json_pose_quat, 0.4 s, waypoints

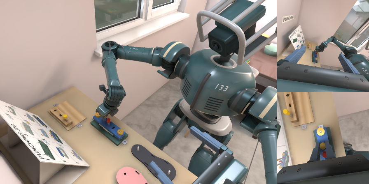R 395 -309 93, 5 -36 -93, -99 -13 0, 18. L 497 123 444, -13 -98 -18, -96 8 27, 110. Base. Camera 722 197 782, -56 -51 -66, -73 68 9
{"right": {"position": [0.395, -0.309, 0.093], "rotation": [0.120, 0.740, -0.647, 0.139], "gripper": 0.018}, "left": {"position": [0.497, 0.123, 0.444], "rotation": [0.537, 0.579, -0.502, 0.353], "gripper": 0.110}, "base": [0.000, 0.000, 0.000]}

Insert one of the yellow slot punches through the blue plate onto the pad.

{"right": {"position": [0.395, -0.309, 0.080], "rotation": [0.123, 0.740, -0.646, 0.139], "gripper": 0.000}}
